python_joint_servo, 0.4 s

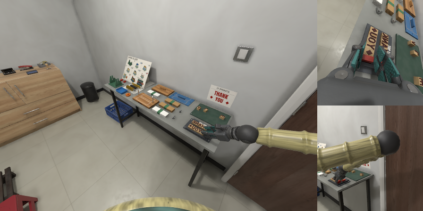R joints 153 76 2 133 51 17 22, 607 -325 52, 60 46 -66, 72 -66 20, 33. Torso joints 567. Base. Camera 136 -2 640, 79 -2 -61, -2 -100 0
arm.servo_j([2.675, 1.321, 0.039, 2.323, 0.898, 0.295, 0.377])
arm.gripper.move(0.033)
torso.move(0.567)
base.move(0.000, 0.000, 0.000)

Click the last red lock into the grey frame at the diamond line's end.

arm.servo_j([2.647, 1.163, -0.025, 2.270, 1.059, 0.094, 0.384])
arm.gripper.move(0.023)
